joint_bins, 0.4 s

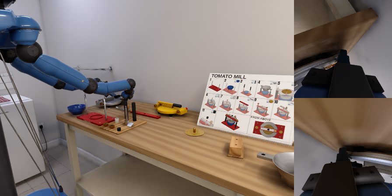R joints 1 48 43 45 -74 78, 757 -77 32, 29 68 -67, -94 7 -34, 0. L joints -1 46 44 50 -68 63, 764 50 33, 36 -72 -60, 83 -5 56, 0. Torso joints 629. Base. Camera -242 -1344 403, 68 70 -22, 71 -71 -5

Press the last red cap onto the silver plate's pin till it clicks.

132 127 132 128 123 127 0 133 129 127 129 124 125 0 128 128 128 128
